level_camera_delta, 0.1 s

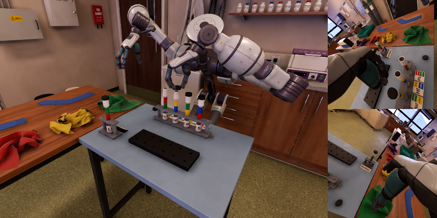R -188 222 1037, 0 100 0, -59 0 -81, 119, tips 21 -14 152, 30 130 154, 6 130 155. L 69 274 812, 0 100 -1, 99 0 16, 25, tips 22 -32 153, 34 -79 154, 9 -77 154. Camera 1374, 0 45 90, 100 -1 0

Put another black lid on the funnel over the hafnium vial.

R500500500 L500487533501500500486t501486496i499506498m500507497
